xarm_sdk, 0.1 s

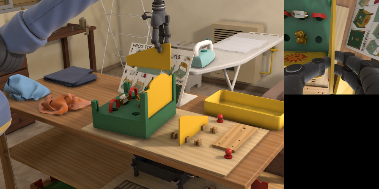R 684 -662 346, 7 -1 -100, 97 -22 7, 0, tips 0 -11 176, 15 11 178, -15 11 177. Base. Camera -1088 -1122 807, 89 28 -35, 29 -96 -4
arm.set_servo_cartesian([684.2, -661.8, 345.7, 176.0, -0.5, 77.4])
arm.set_gripper_position(0)
arm.move_thumb(0.0, -11.3, 175.9)
arm.move_index(15.2, 10.9, 177.7)
arm.move_middle(-15.2, 10.7, 177.3)
base.move(0.0, 0.0, 0.0)

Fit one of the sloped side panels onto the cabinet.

arm.set_servo_cartesian([684.1, -661.2, 341.8, 176.0, -0.6, 77.4])
arm.set_gripper_position(2)
arm.move_thumb(0.0, 15.0, 161.1)
arm.move_index(15.2, -11.1, 166.8)
arm.move_middle(-15.2, -10.3, 167.4)
base.move(0.0, 0.2, 0.0)
